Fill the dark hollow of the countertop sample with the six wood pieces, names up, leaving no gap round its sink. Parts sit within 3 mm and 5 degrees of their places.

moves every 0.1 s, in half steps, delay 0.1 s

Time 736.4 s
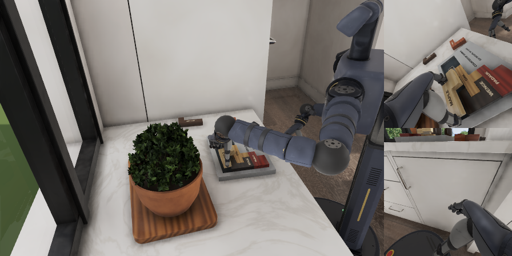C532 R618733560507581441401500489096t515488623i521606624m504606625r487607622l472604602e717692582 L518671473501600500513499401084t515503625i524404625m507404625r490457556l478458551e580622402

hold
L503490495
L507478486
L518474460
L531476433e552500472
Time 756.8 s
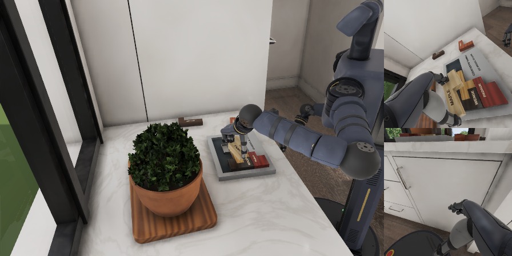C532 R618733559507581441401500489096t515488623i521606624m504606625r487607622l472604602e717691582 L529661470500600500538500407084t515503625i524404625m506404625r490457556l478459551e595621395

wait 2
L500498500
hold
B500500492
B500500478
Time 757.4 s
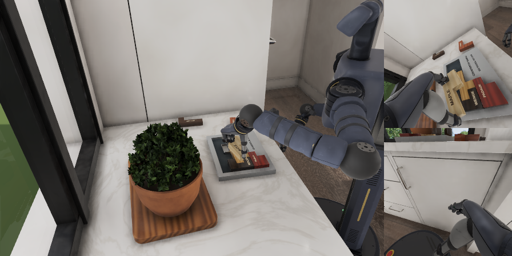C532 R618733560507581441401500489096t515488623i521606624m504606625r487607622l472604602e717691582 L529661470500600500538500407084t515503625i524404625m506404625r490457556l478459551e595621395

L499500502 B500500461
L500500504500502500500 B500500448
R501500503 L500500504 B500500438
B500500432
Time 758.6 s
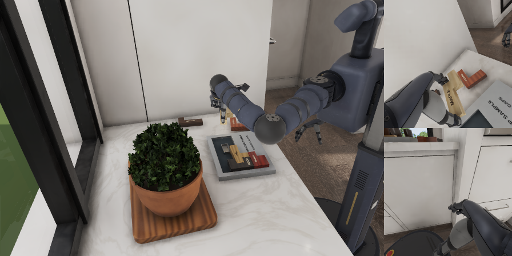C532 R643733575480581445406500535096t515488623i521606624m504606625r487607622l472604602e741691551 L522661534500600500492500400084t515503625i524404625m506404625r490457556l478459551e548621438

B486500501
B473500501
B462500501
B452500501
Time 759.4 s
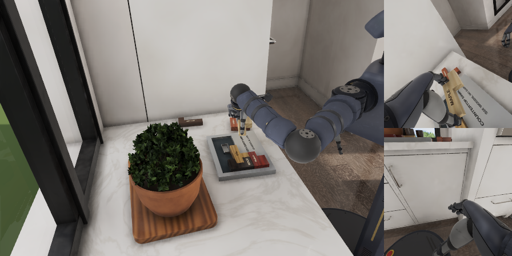C532 R663733545480581444406501534096t515488623i521606624m504606625r487607622l472604602e762692522 L544661504500600500492500400084t515503625i524404625m506404625r490457556l478459551e570621408

B438500501
B443500500
B451500500
B461500500
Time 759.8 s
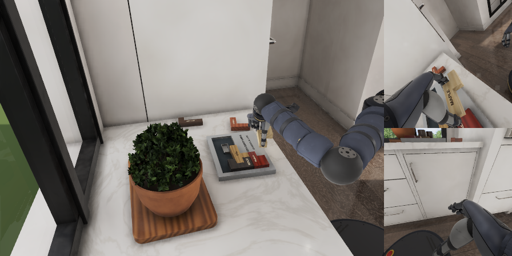C532 R677733527480581445406500534096t515488623i521606624m504606625r487607622l472604602e774691506 L557661485500600501492501400084t515503625i524404625m506404625r490457556l478459551e582621392

B472500501
B484500500
B495500503
B500500513
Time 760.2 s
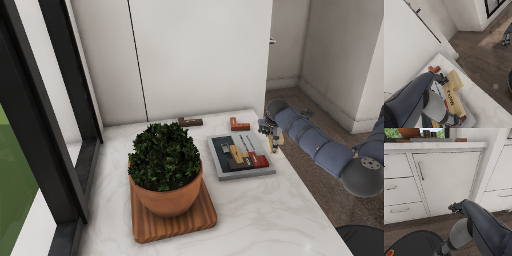C532 R683733518480581445406500534096t515488623i521606624m504606625r487607622l472604602e782691495 L563661476500600501493501400084t515503625i524404625m506404625r490457556l478459551e590621381

B501500528
L499498497500498500500 B500500543
B500500556
L503498495 B500500565
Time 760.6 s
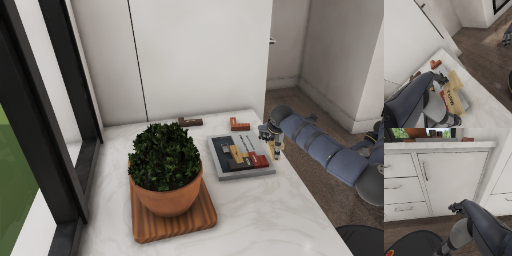C532 R676733516487581442403500523096t515488623i521606624m504606625r487607622l472604602e777691505 L562661460500600500505500400084t515503625i524404625m506404625r490457556l478459551e600621368

R498500499 L501500498 B500500570
B500500572
B500500570
Lt502476501i500513501m499511500 B500500564
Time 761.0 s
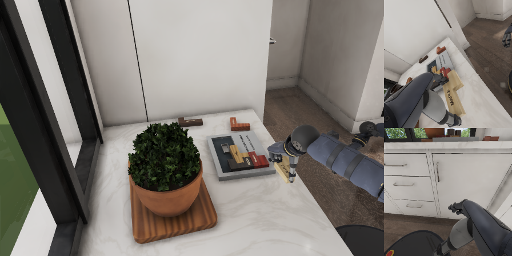C532 R664733509500581441400501501096t515488623i521606624m504606625r487607622l472604602e765692519 L565661430500600500526500404084t515503625i524404625m506404625r490457556l478459551e623621348

B500500555
R502500501 B500500543
B500500528
B500500513
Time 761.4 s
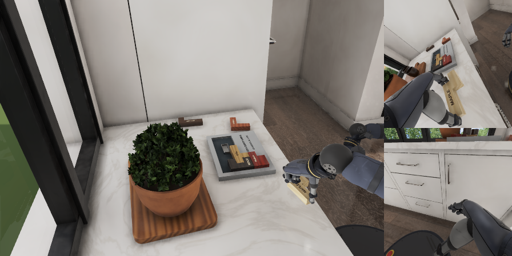C532 R658733503508581442401501488096t515488623i521606624m504606625r487607622l472604602e757692527 L571661411500600500539500408084t516503625i524404625m506404625r490457556l478459551e638621339

R501500503 L500498504 B506500503
B518500499
L496502504 B532500499
B545500499
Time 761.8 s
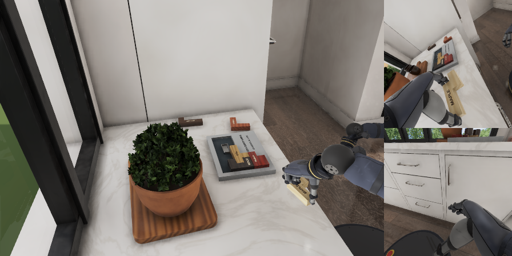C532 R652733506507581442401500487096t515488623i521606624m504606625r487607622l472604602e750691531 L565660414499600500540501408084t516503625i524404625m506404625r490457556l478459551e632621341

Lt500477501 B554500499
B559500500
B560500500
L500498500 B557500500
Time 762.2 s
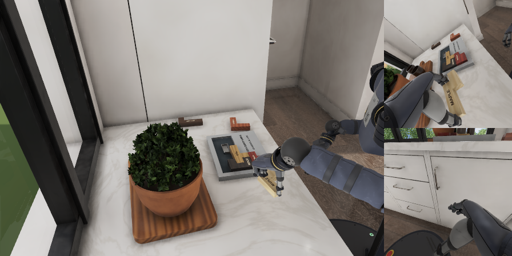C532 R633733516508581442401500487096t515488623i521606624m504606625r487607622l472604602e734691539 L545661424500600500539500408084t516503625i524404625m506404625r490457556l478459551e616621350

B550500500
B540500500
B528500500
B513500499
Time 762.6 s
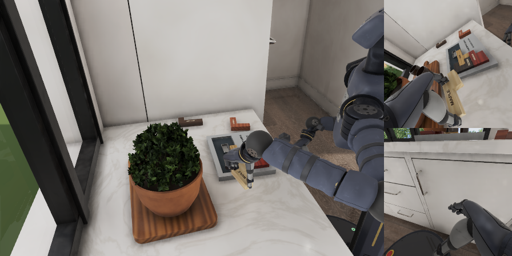C532 R614733525508581441401501487096t515488623i521606624m504606625r487607622l472604602e715691549 L526661433500600500539500408084t515503625i524404625m506404625r490457556l478459551e596621359

B502500492
B499500477
B499500459
L496500507 B500500445
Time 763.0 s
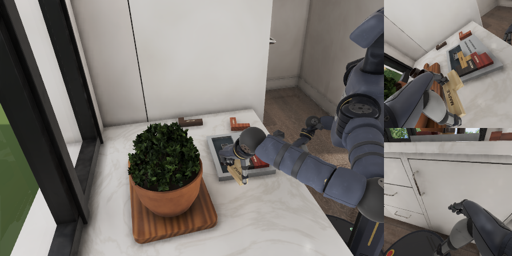C532 R615733527505581441400500492096t515488623i521606624m504606625r487607622l472604602e713691549 L524661439500600501535501406084t515503625i524404625m506404625r490457556l478459551e590621363

R498502504 L496502507498502499500 B500500438
B500500439
L503498499 B500500448
B500500463
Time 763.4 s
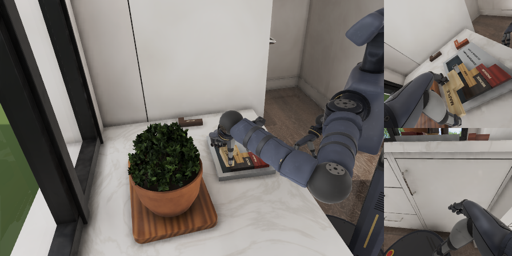C532 R624733535495581441400501510096t515488623i521606624m504606625r487607622l472604602e724691538 L518661465500600500517500401084t515503625i524404625m506404625r490457556l478459551e570621377

B500500481
L499500497
L500498496
hold
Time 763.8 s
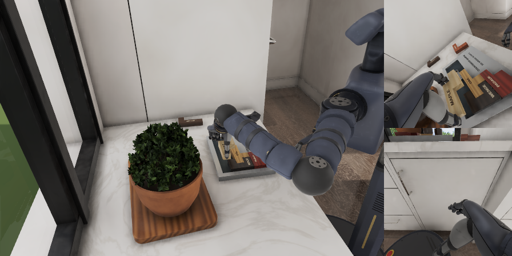C532 R627733536492581442401500515096t515488623i521606624m504606625r487607622l472604602e728691533 L517661472500600500512500401084t515503625i524404625m506404625r490457556l478459551e562621383

hold
hold
L501518503
L502536505
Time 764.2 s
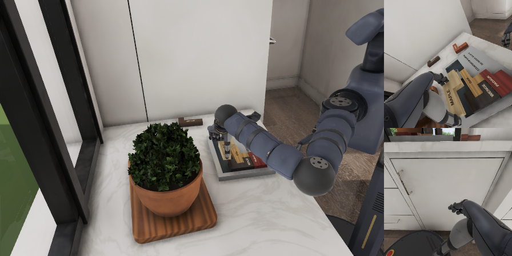C532 R627733536492581442401500515096t515488623i521606624m504606625r487607622l472604602e728691533 L517661472500600500512500401084t515503625i524404625m506404625r490457556l478459551e562621383

L502542505
L501538507500498500500
L500526504
L502512501
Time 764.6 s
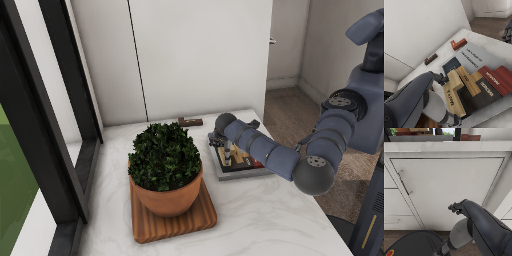C532 R627733536492581442401500515096t515488623i521606624m504606625r487607622l472604602e728691533 L517670473500600500513500401084t515503625i524404625m506404625r490457556l478459551e562621383

L500506500
L500508500
hold
hold
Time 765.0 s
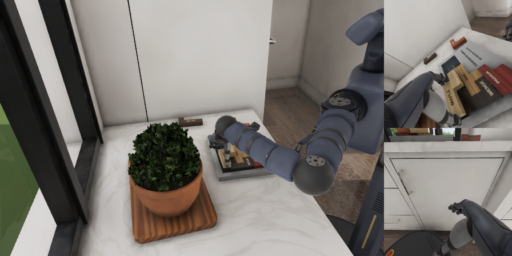C532 R627733536492581442401500515096t515488623i521606624m504606625r487607622l472604602e728691533 L517672473500600500513500401084t515503625i524404625m506404625r490457556l478459551e562621383

hold
L497502501499500497500
L495506502498502495500
L495510502
L498512499
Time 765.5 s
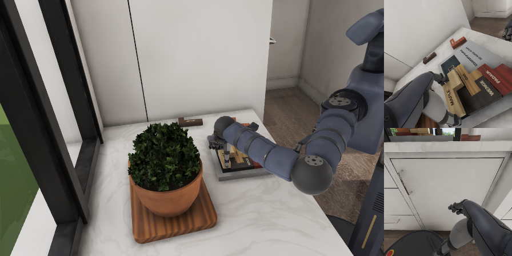C532 R627733536492581442401500515096t515488623i521606624m504606625r487607622l472604602e728691533 L517672473502600499513499401084t515503625i524404625m506404625r490457556l478459551e561621384

L504512497
L506512496
L505514498
L502518501
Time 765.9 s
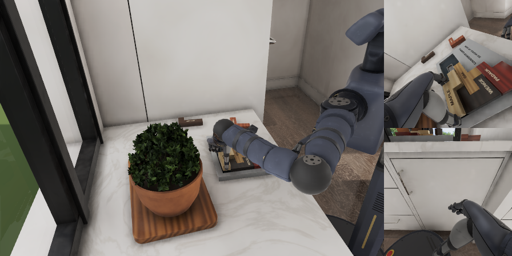C532 R627733536492581442401500515096t515488623i521606624m504606625r487607622l472604602e728691533 L517676473502600499512499401084t515503625i524404625m506404625r490457556l478459551e561620384

L500518500
L500514500
L500508500
L500504500
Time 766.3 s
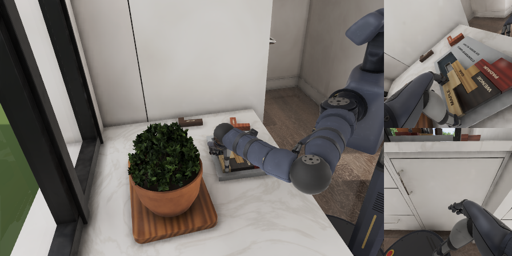C532 R627733536492581442401501515096t515488623i521606624m504606625r487607622l472604602e728691533 L517679473502600499512499401084t515503625i524404625m506404625r490457556l478459551e561620384

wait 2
Lt500489501i499507501m500506500
Lt500501500i500501500m500501500
L500498500t500501500i500498500m500498500
Lt500502500i500497500m500497500
Lt500502500i500496500m500496500
